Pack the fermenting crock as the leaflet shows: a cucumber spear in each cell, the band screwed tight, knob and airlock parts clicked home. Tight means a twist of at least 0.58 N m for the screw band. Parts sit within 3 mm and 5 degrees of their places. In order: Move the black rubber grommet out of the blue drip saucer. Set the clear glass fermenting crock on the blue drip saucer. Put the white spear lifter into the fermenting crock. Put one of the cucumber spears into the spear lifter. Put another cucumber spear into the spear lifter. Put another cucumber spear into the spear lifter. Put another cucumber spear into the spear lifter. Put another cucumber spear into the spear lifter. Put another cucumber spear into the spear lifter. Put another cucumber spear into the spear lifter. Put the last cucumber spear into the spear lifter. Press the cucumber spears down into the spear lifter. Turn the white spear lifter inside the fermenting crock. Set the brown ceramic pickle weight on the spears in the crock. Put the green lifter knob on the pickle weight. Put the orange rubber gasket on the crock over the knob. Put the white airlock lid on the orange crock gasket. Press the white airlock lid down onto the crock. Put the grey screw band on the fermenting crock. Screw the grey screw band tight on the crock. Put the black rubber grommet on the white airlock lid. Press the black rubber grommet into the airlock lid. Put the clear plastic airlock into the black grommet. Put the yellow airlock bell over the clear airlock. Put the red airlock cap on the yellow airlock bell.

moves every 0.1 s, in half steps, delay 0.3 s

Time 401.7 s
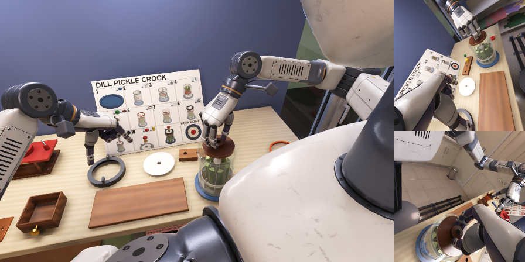C539 R512606366500600498424499435024t513524624i523563625m505562625r490543556l478542551e608572390 L438603356500600500430500428072t516512623i515395624m506456574r490460566l479461560e406588268

hold
hold
hold
hold
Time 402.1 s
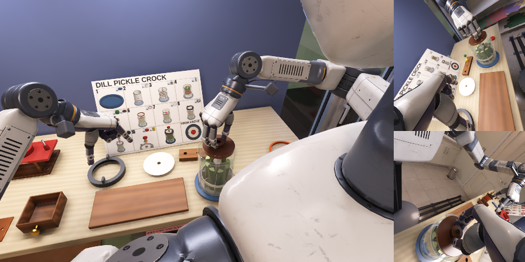C539 R512606366500600498424499435024t514524624i523564626m505562625r490543556l478542551e608572390 L438603356500600500430500428072t516512623i515395624m506456574r490460566l479461560e406588268

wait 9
R500508500
R500516500500498498500
R500526498
R500530498
R499530498
R498526500e504508499
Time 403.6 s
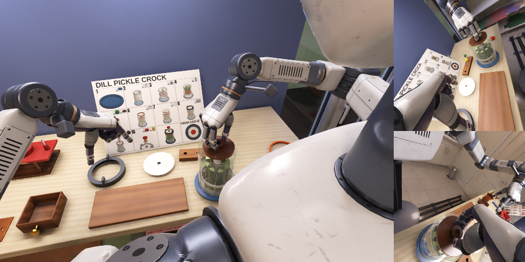C539 R512607366501600498424500435024t514524624i523564626m505562625r490543556l478542551e608572390 L438603356500600500430500428072t516512623i515395624m506456574r490460566l479461560e406588268

R498522500502500500500e498506500
R498522500e498506500
R496522499e500506500
R496522499
